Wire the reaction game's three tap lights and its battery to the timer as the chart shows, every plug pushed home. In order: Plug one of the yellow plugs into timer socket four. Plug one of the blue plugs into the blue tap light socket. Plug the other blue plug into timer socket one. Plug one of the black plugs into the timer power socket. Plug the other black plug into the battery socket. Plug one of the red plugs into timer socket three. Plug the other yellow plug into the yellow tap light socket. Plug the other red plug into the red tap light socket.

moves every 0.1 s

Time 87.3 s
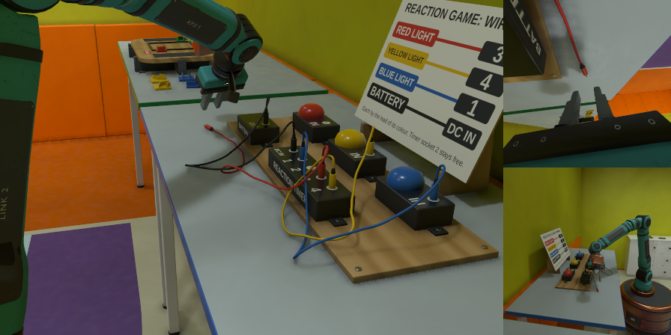C523 R474591559468578554414500449026

hold
hold
hold
R499508500500500500497
R498518502500500500497
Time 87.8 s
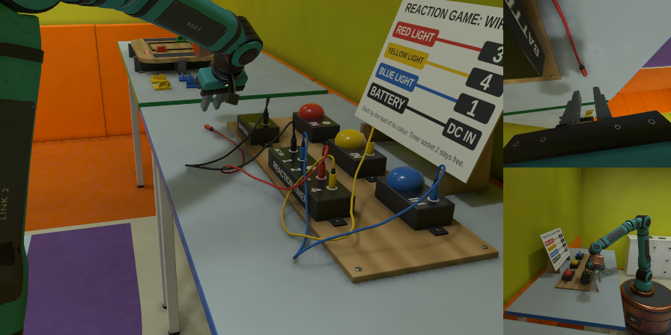C523 R474592559468578554414500449023

R497528504
R497533505
R497530504
R497524502500500499490
R497515500499504499500
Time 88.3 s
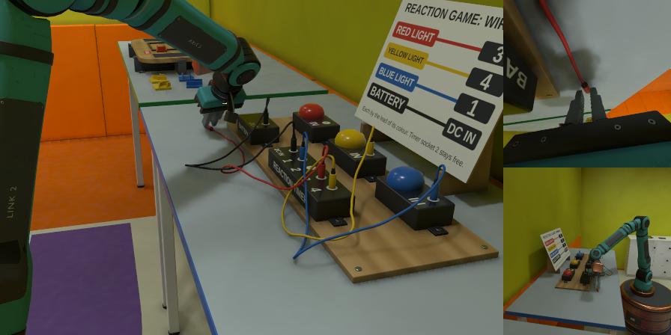C523 R473603561468578554414500449013

R496507499500508500500
R496501499500515500500
R495499498502519501500
R494498497505523502500
R493497497510524503500
